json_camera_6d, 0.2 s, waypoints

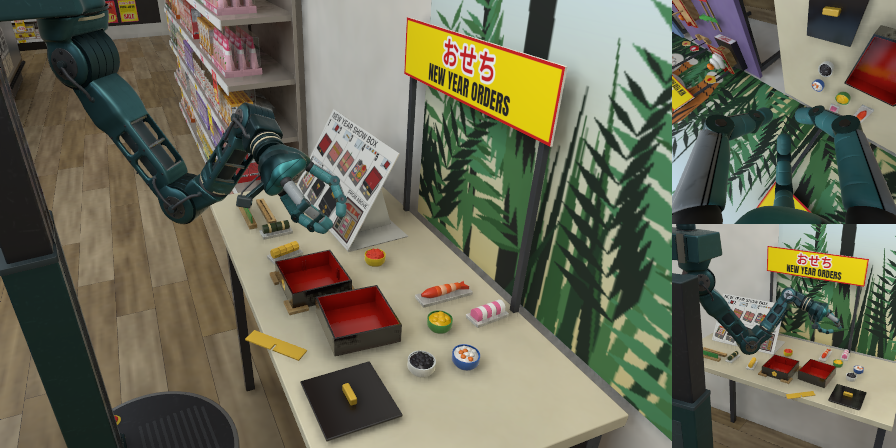R -14 -9 961, 67 74 -1, 20 -17 97, 32, tips 0 -24 153, 21 12 152, -21 12 152. Base. Camera 810, -2 -87 -49
{"arm": {"position": [-0.014, -0.009, 0.961], "rotation": [-0.711, 0.653, 0.260, 0.200, -0.167, 0.965], "gripper": 0.032, "thumb": [0.000, -0.024, 0.153], "index": [0.021, 0.012, 0.152], "middle": [-0.021, 0.012, 0.152]}, "base": [0.000, 0.000, 0.000]}

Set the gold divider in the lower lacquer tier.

{"arm": {"position": [-0.013, 0.014, 0.974], "rotation": [-0.712, 0.653, 0.260, 0.200, -0.167, 0.965], "gripper": 0.033, "thumb": [0.000, -0.025, 0.153], "index": [0.022, 0.012, 0.152], "middle": [-0.022, 0.012, 0.152]}, "base": [0.000, 0.000, 0.000]}
